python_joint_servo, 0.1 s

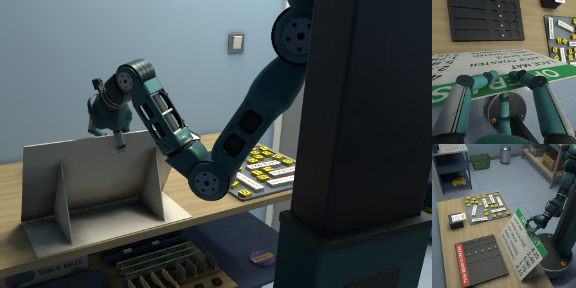R joints -49 22 124 -14 -94 145, 451 266 1024, 52 -22 -83, -43 -90 -3, 21, tips 0 -21 153, 16 9 153, -15 9 153. Torso joints 688. Base. Camera -586 490 1377, 85 -41 -32, -42 -91 5
arm.servo_j([-0.854, 0.376, 2.159, -0.245, -1.647, 2.525])
arm.gripper.move(0.021)
arm.move_thumb(0.000, -0.021, 0.153)
arm.move_index(0.016, 0.009, 0.153)
arm.move_middle(-0.015, 0.009, 0.153)
torso.move(0.688)
base.move(0.000, 0.000, 0.000)

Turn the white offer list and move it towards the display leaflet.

arm.servo_j([-0.854, 0.375, 2.159, -0.244, -1.647, 2.526])
arm.gripper.move(0.014)
arm.move_index(0.011, 0.006, 0.153)
arm.move_middle(-0.010, 0.006, 0.153)
